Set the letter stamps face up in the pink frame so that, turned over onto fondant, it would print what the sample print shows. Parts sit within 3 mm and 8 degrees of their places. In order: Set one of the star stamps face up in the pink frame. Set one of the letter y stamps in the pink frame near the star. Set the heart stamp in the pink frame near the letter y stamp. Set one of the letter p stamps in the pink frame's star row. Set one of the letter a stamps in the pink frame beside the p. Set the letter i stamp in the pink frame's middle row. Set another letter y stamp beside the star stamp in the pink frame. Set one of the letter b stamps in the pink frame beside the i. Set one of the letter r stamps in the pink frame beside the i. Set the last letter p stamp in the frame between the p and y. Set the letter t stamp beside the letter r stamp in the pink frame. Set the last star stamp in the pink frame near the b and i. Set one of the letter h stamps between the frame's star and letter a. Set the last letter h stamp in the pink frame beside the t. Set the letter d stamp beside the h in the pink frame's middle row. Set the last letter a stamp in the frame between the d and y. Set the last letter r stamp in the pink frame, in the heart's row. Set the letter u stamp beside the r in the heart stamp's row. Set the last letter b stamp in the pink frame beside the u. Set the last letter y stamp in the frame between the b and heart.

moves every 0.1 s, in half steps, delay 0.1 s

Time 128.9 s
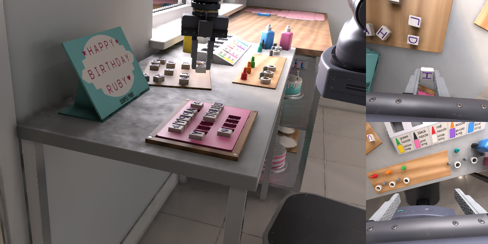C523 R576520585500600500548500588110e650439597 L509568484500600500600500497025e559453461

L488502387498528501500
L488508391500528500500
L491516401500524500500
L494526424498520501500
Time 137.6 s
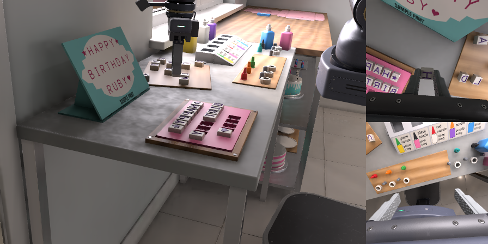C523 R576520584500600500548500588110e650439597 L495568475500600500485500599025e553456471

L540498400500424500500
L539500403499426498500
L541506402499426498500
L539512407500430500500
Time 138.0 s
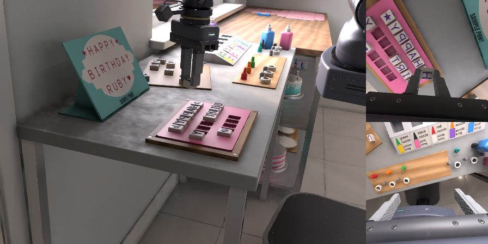C523 R576520584500600500548500588110e650439597 L504568451500600500430500571025e557454465

L534516414498436501500
L527522432498450501500
L518528457500468500500
L511524478500482500500
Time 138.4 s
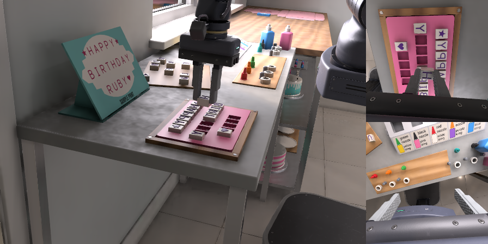C523 R576520584500600500548500588110e650439597 L510573435500600500407500536025e556456461

L505514493
L502504499
hold
hold
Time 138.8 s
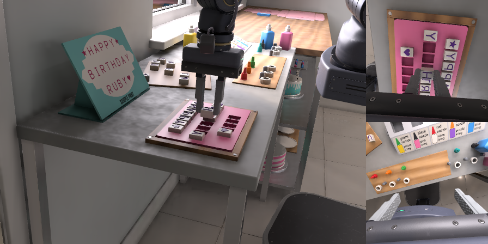C523 R576520584500600500548500588110e650439597 L511576433500600500405500531025e554458460

L503498501
hold
L503504501
L504514503
L504520503
L503516501
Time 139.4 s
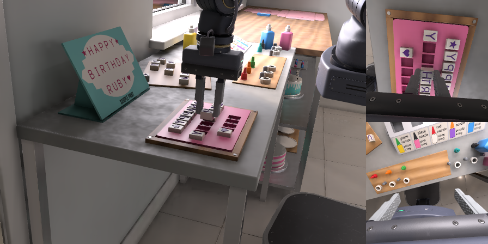C523 R576520584500600500548500588110e650439597 L511578434500600500405500531025e553459460

L500510500
L500508500
L503508501
L503506501
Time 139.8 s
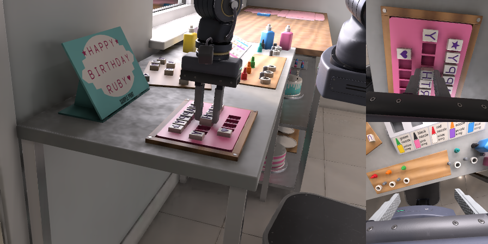C523 R576520584500600500548500588110e650439597 L511581434500600500405500531025e552460460

L503504501
hold
hold
L503500501500500500510
hold
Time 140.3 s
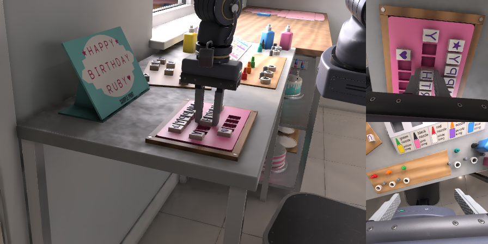C523 R576520584500600500548500588110e650439597 L511581434500600500405500531025e551461459

hold
hold
L503490501
L503480501
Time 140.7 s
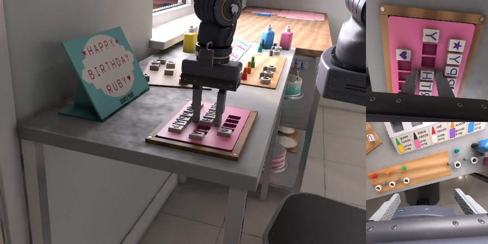C523 R576521584500600500548500588110e650439597 L511582434500600500405500531035e551461459

L501468506
L499458516500498500500
L495456539500496500500
L493462565500494500500
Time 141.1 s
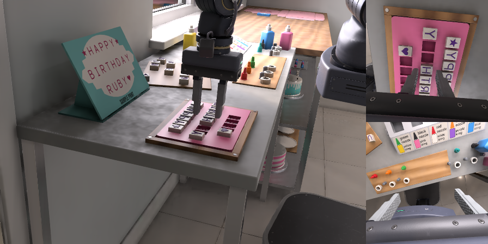C523 R576520584500600500548500588110e650439597 L511575436500600500405500531035e556456462

L489470587500492500500
L487480604500490500500
L484490612500488500500
L484496612500490500500
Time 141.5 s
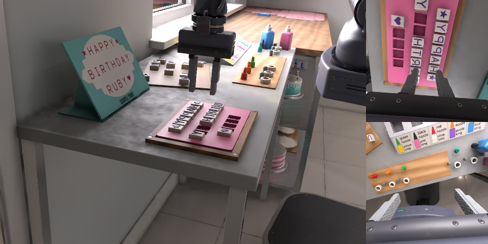C523 R576520584500600500548500588110e650439597 L508570452500600500403500525035e558453469

L484498612500490500500
L484498612500488500500
L483500615500488500500
L484502612501490502500
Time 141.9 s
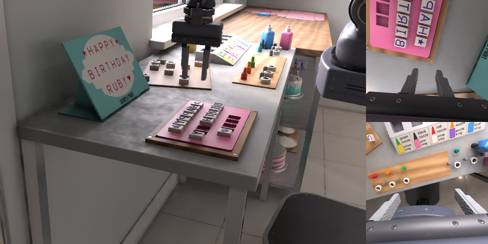C523 R576520584500600500548500588110e650439597 L504570479500600500401500516035e556453485

L486508607501490502500
L487516597501490502500
L490524575
L494530548500496500500
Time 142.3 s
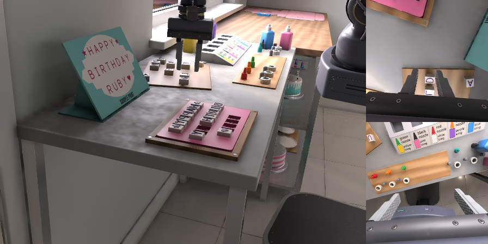C523 R576521585500600500548500588110e650439597 L501572500500600499400500509035e553456497

L498526526
hold
hold
L501498497
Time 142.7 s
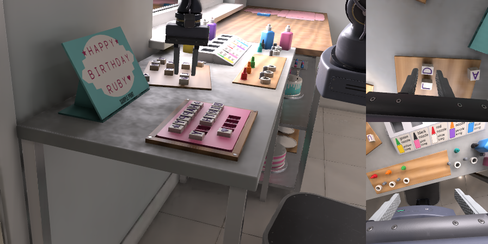C523 R576521585500600500548500588110e650439597 L500577505500600499400500508035e551459500

hold
hold
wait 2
L501498497
hold
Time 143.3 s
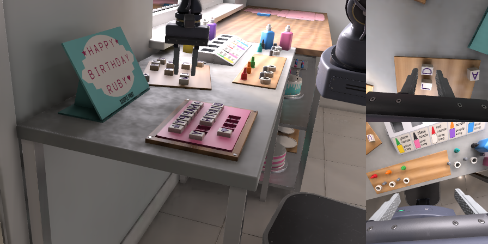C523 R576520585500600500548500588110e650439597 L500577505500600500400500508035e551459500

hold
hold
L501508502
L503518501
L502520499
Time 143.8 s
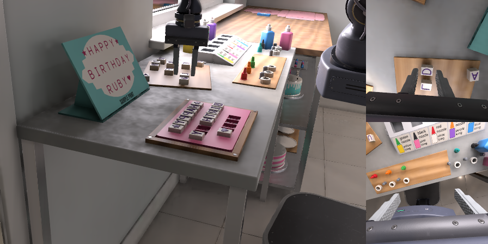C523 R576520585500600500548500588110e650439597 L500578505500600499400500508035e550460500

L502516499
hold
L503502501
hold
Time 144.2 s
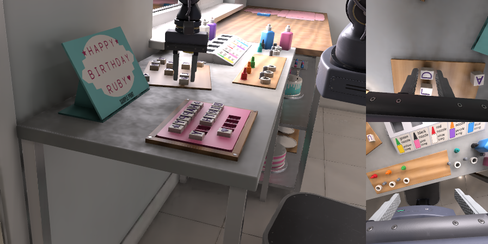C523 R576520585500600500548500588110e650439597 L500581505500600499400500508035e549461500

L502500499
hold
hold
L501498502500500500481
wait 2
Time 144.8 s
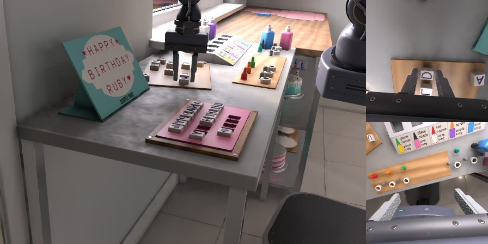C523 R576520585500600500548500588110e650439597 L500581505500600500400500508035e549461500

hold
hold
hold
L502498499
L502490499
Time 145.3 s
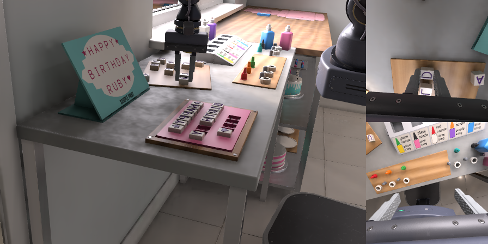C523 R576521585500600500548500588110e650439597 L500581505500600499400500508025e549461500

L502480499
L502472499
L504466498
L503464489
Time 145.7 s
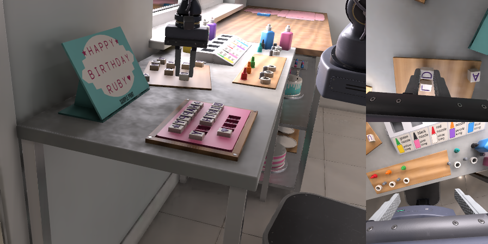C523 R576521585500600500548500588110e650439597 L500576505500600500400500508025e551458499

L505466475
L506470452500504500500
L510474429500506500500
L514478409502508499500
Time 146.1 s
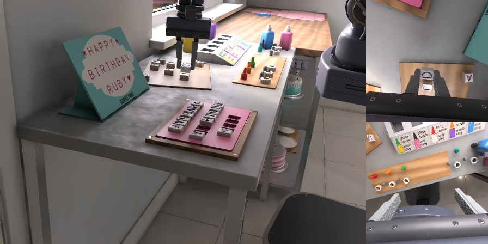C523 R576521585500600500548500588110e650439597 L501570496500600500401500510025e555454493

L515484400500510500500
L513492396500510500500
L513496396500508500500
L513498396500508500500
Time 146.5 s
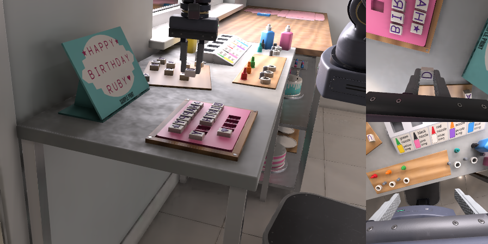C523 R576520585500600500548500588110e650439597 L503568474500600501401500517025e557452480

L514498393498510501500
L514498393498510501500
L515500395500510500500
L515504395500510500500
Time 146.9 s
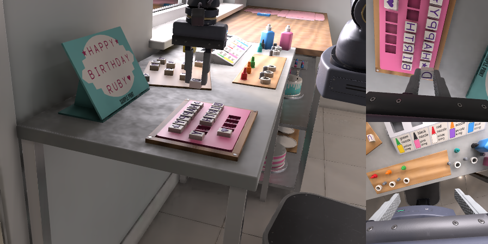C523 R576520584500600500548500588110e650439597 L506568455500600500403500523025e557452472

L514508398498508501500
L514514405498508501500
L511520422500508500500
L508526442
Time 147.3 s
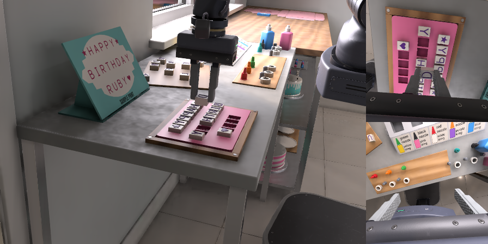C523 R576520584500600500548500588110e650439597 L509571432500600500405500530025e555457461

L506526463500502500500
L503518485498502501500
L503510496
hold
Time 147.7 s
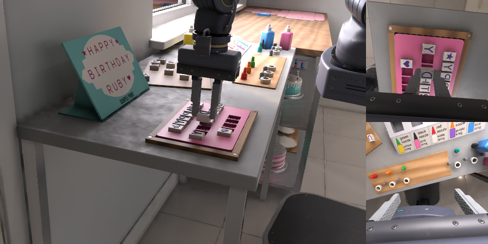C523 R576520584500600500548500588110e650439597 L509575427500600500405500531025e553460459

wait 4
L504496503
hold
hold
hold
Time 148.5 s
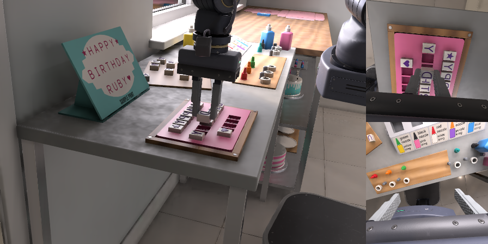C523 R576520584500600500548500588110e650439597 L509576428500600500405500531025e553460459

L503508501
L504518503
L504520503
L503514501
L502510499
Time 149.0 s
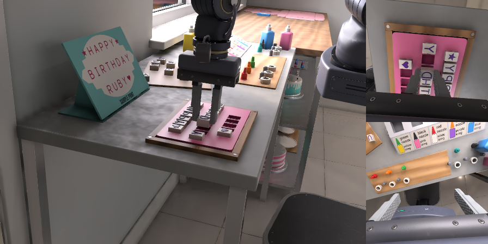C523 R576520584500600500548500588110e650439597 L509579428500600500405500531025e551461458

L500508500
L501506502
L503504501
L503502501
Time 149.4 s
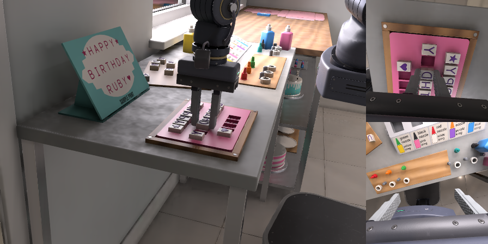C523 R576520584500600500548500588110e650439597 L509581428500600500405500531025e550463458

hold
hold
L503498501500500500510
hold
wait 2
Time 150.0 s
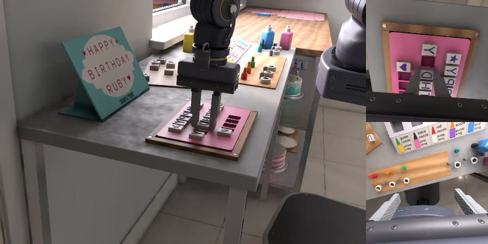C523 R576520584500600500548500588110e650439597 L509581428500600500405500531025e550463458

hold
hold
hold
L503486501
L501470502
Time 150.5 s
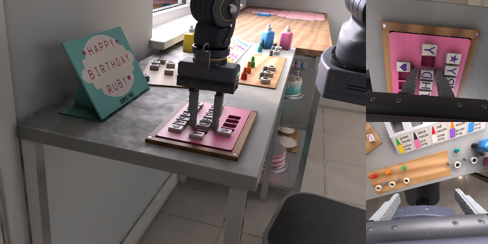C523 R576520584500600500548500588110e650439597 L509581428500600500405500531035e550462458

L499434507500502500500
L495404516500506500500
L489392531498512501500
L481398546498518501500
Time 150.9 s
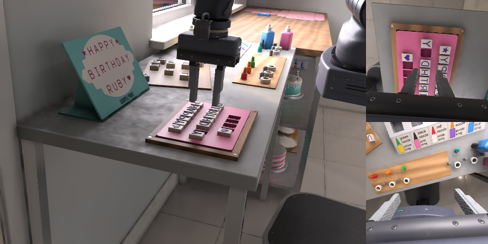C523 R576520584500600500548500588110e650439597 L508564431500600499407500536035e559453461

L476410558498524501500
L473422566498526501500
L473438568498526501500
L471454569498528501500
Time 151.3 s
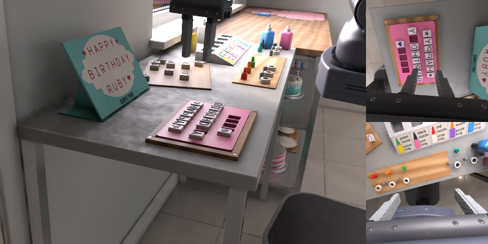C523 R576520584500600500548500588110e650439597 L502547444499600498414500552035e567447465

L471472569498528501500
L471486569500526500500
L471496569500526500500
L471498569499528503500
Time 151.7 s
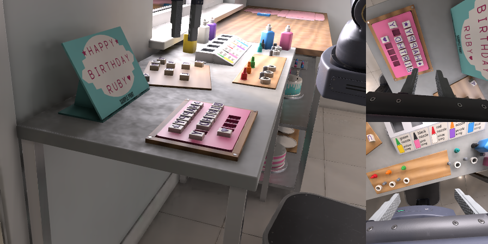C523 R576520584500600500548500588110e650439597 L495543459498600498426500568035e565448469

L473498568499528503500
L472498567499526503500
L471500569499526503500
L473500568499528503500
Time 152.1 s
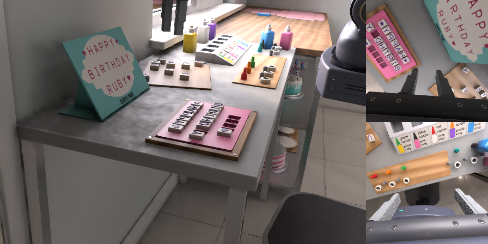C523 R576520584500600500548500588110e650439597 L489543473496600497441500581035e561449474

L471500569499528503500
L471504569498526501500
L473516568498526501500
L471532569499528503500
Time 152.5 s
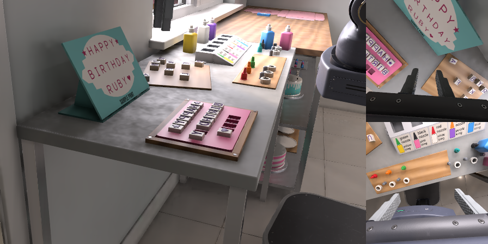C523 R576520584500600500548500588110e650439597 L483544486495600497456500590035e557452478

L470548568500528504500
L472562567499526503500
L474578563499524503500
L479588554501522502500
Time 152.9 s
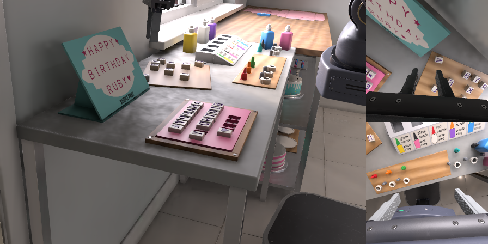C523 R576520585500600500548500588110e650439597 L476558502492600498477501597035e547461487

L485598537501516502500
L491592523501508502500
L498562510501504502500
L499520503
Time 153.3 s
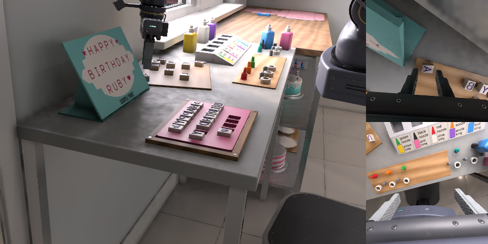C523 R576521585500600500548500588110e650439597 L473576508492600498485500599035e540470491

hold
hold
L502508499
L502518499
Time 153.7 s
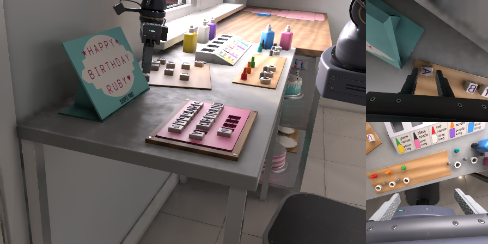C523 R576520585500600500548500588110e650439597 L473577508491600499485500599035e539471492

L504520500
L503512501
L502508499
L502504499
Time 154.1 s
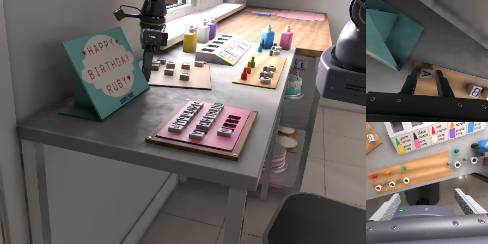C523 R576520585500600500548500588110e650439597 L473581508491600499485500599035e537473492

hold
hold
hold
L502498499500500500481
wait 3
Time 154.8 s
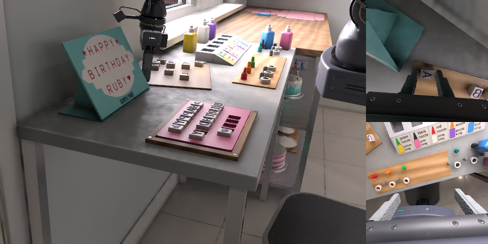C523 R576520585500600500548500588110e650439597 L473581508492600499485500599034e537473492

hold
hold
L503494501
L503486501
L502474499
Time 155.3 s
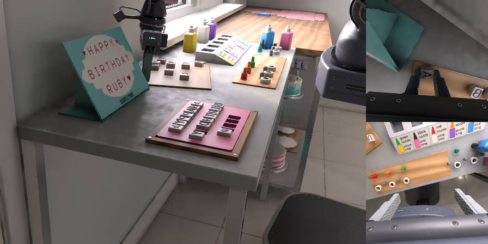C523 R576521585500600500548500588110e650439597 L473581508492600499485500599025e537473492

L502468499
L503452494
L508428485500496500500
L515416468500488500500
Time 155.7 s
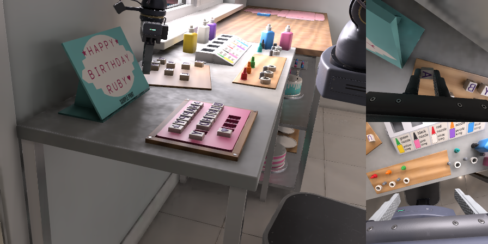C523 R576521585500600500548500588110e650439597 L473574507491600499485500599025e540469491

L525416444500478500500
L533430420500470500500
L537446406500466500500
L540464400499464498500
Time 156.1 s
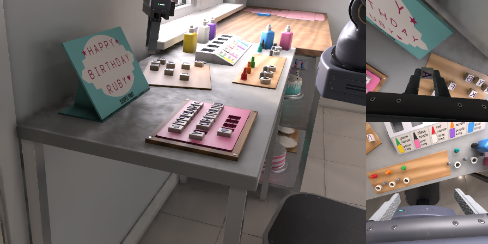C523 R576520585500600500548500588110e650439597 L478558496491600498471499596025e549459484

L542480399499462498500
L542492399500462500500
L542496399500462500500
L542498399500462500500
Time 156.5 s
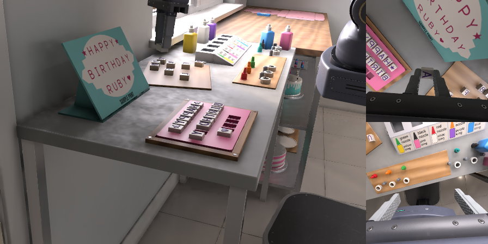C523 R576520584500600500548500588110e650439597 L487553472493600496444500583025e558451474

L541498397498462501500
L543500396498462501500
L544502398500462500500
L543512401500464500500
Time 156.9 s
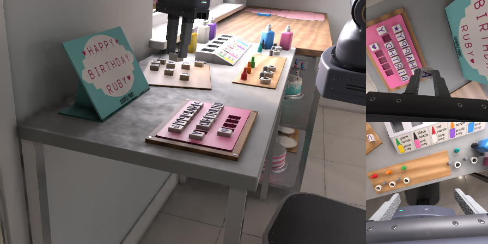C523 R576520584500600500548500588110e650439597 L496553451494600493423500564025e562450468

L542524399499464498500
L540542404499464498500
L534558414500468500500
L527570436498476501500
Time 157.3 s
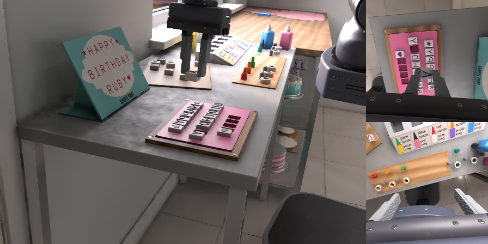C523 R576520584500600500548500588110e650439597 L504560430497600492409500541025e559453463

L520580456498484501500
L513568477500490500500
L505536493
L502508499
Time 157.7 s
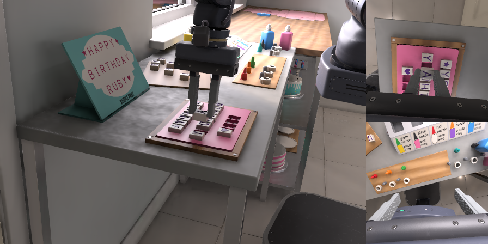C523 R576520584500600500548500588110e650439597 L507575422498600492405501531025e552460459

hold
hold
L503508501
L503518501
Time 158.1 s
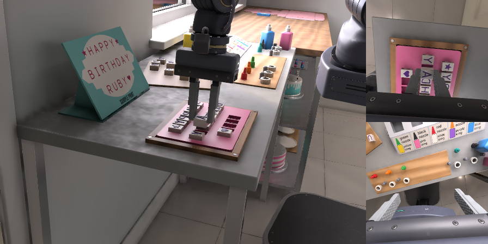C523 R576520584500600500548500588110e650439597 L507576422498600492405500531025e552461459

L503520501
L501512502
L503508501
L503508501
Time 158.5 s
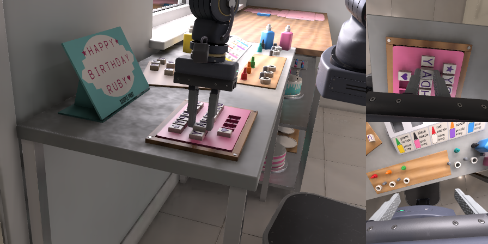C523 R576520584500600500548500588110e650439597 L507580422498600492405500531025e550463459

L502508499
L502504499
L503500501
hold
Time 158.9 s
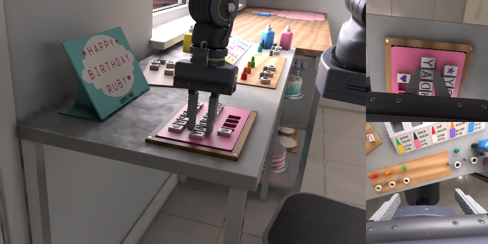C523 R576520584500600500548500588110e650439597 L507581422498600492405500531025e549463458

hold
hold
L503500501500500500510
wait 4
L500498500
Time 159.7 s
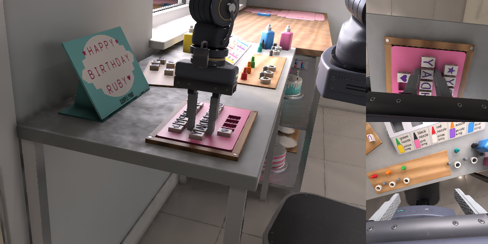C523 R576521584500600500548500588110e650439597 L507581422498600492405500531035e549463458

L500490500
L503480501
L501472506
L499470516
